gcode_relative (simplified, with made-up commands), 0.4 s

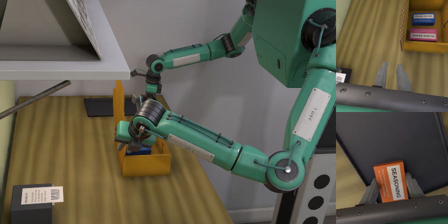R 424 -516 17, 8 -2 -100, -22 -98 0, 55. L 629 134 184, 19 -59 -78, -97 0 -24, 20. Base. Camera 822 1290 862, -24 -87 -42, -97 22 9

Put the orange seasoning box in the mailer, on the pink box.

T1 G91 G1 X5.2 Y21.7 Z61.1 A0.1 B-0.2 C1.2 S53.2
T2 G91 G1 X0.1 Y-0.4 Z0.0
